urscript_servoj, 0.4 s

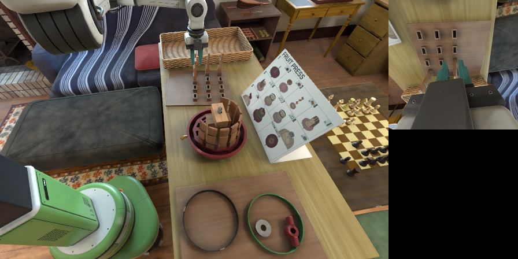R joints -72 81 99 98 -80 -82 88, 754 160 214, 0 0 -100, -90 43 0, 26. Torso joints 551. Base. Camera 330 -452 705, 32 48 -82, 82 -57 -1
servoj([-1.2534, 1.4151, 1.7305, 1.7136, -1.3946, -1.4369, 1.5326])
rq_move(185)
set_torso([0.551])
set_base([0.000, 0.000, 0.0000])

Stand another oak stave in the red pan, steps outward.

servoj([-1.2282, 1.4010, 1.7078, 1.4388, -1.4135, -1.4161, 1.9090])
set_base([0.000, 0.000, 0.0002])
